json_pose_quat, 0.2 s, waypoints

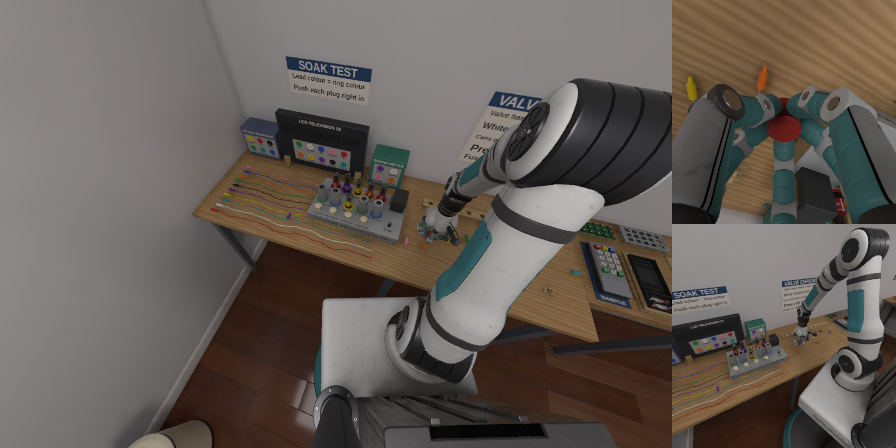R 423 -168 149, 0 0 -100, 74 67 0, 19, tips 0 -17 146, 16 -5 146, 11 14 146, -10 14 146, -17 -6 146. Base. Camera 12 185 857, 55 -1 -84, -2 -100 0
{"arm": {"position": [0.423, -0.168, 0.149], "rotation": [0.002, -0.405, -0.914, 0.001], "gripper": 0.019, "thumb": [0.000, -0.017, 0.146], "index": [0.016, -0.005, 0.146], "middle": [0.011, 0.014, 0.146], "ring": [-0.010, 0.014, 0.146], "little": [-0.017, -0.006, 0.146]}, "base": [0.000, 0.000, 0.000]}

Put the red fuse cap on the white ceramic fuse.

{"arm": {"position": [0.458, -0.129, 0.162], "rotation": [-0.001, -0.383, -0.924, -0.005], "gripper": 0.004, "thumb": [0.000, -0.002, 0.137], "index": [-0.005, -0.001, 0.134], "middle": [-0.004, -0.003, 0.133], "ring": [0.004, -0.003, 0.133], "little": [0.000, 0.002, 0.135]}}
